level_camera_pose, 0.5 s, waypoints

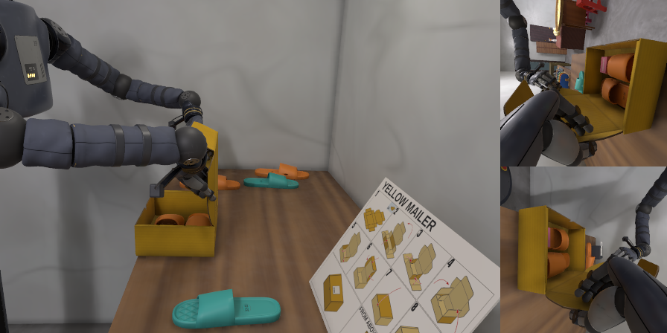R -94 340 936, 49 75 45, -66 -2 75, 16, tips 15 23 125, 21 55 126, 4 55 125, -13 63 122, -27 65 109. L -127 340 1263, 61 75 -27, 39 2 92, 12, tips 15 -26 125, 21 -51 125, 4 -54 126, -13 -55 122, -28 -57 110. Base. Camera 529, 1 28 96, 100 -4 0
R477585484549575545434498575016t500500500i500500500m500500500r500500500l500500500 L468585566561575473539502592012t500500500i500500500m500500500r500500500l500500500 B500500500

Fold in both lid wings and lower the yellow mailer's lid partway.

R472585489562575522467499594000t503532489i499486493m501492495r501495499l500498500 L466585561566575496505500600000t503468489i499513494m500506497r501504498l500502499
